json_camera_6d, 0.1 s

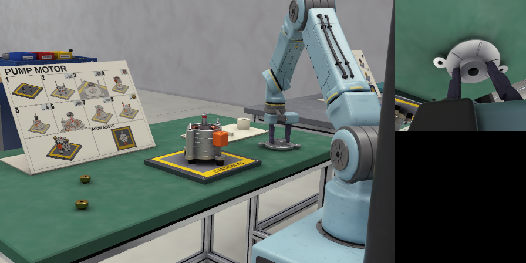R 247 26 1478, -2 97 23, 96 -5 27, 45. Camera 382, 2 -97 -23
{"arm": {"position": [0.247, 0.026, 1.478], "rotation": [-0.273, -0.225, 0.935, 0.962, -0.046, 0.270], "gripper": 0.045}}

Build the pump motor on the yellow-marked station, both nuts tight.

{"arm": {"position": [0.244, -0.010, 1.466], "rotation": [-0.281, -0.224, 0.933, 0.959, -0.048, 0.278], "gripper": 0.035}}
